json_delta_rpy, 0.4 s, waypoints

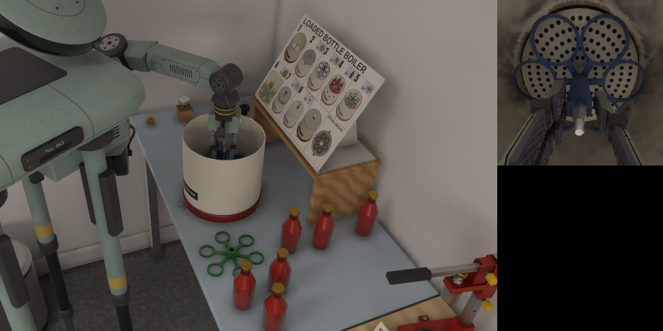R 548 -121 903, 1 0 -100, 49 -87 0, 31. Base. Camera -390 -830 1810, 65 43 -63, 59 -81 6

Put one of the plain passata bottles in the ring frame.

{"arm": {"position": {"x": -0.9, "y": -2.5, "z": 77.9}, "grip": 0.34}, "base": {"forward": -0.1, "left": 0.0, "turn_left": 0.0}}
